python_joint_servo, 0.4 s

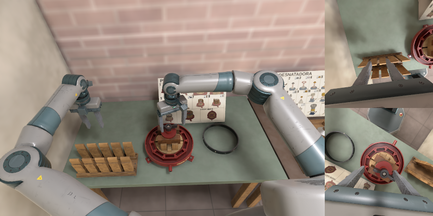R joints 105 -2 -99 76 108 -85 62, 594 126 215, -1 -1 -100, -24 97 0, 107. L joints 112 57 -108 78 -79 94 12, 640 505 246, 0 0 -100, -13 -99 0, 54. Torso joints 651. Base. Camera 31 228 925, 70 -7 -71, -15 -99 -5
right.servo_j([1.834, -0.038, -1.724, 1.319, 1.878, -1.491, 1.084])
right.gripper.move(0.107)
left.servo_j([1.962, 1.001, -1.881, 1.358, -1.374, 1.636, 0.204])
left.gripper.move(0.054)
torso.move(0.651)
base.move(0.000, 0.000, 0.000)

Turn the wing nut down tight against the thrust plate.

right.servo_j([1.843, -0.017, -1.723, 1.370, 1.869, -1.476, 1.143])
right.gripper.move(0.108)
left.servo_j([1.963, 1.001, -1.880, 1.360, -1.373, 1.637, 0.206])
left.gripper.move(0.032)
